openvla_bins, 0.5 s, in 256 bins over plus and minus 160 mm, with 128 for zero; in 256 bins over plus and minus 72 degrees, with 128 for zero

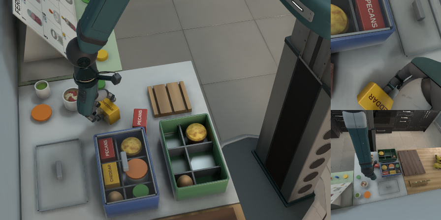R -167 -5 1326, 42 17 89, -57 81 12, 28, tips 15 17 125, 15 75 125, 7 44 67. Camera 1076, 0 -62 -78

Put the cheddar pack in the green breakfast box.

130 128 128 128 90 80 35 128 128 128 128 128 128 128 128 128
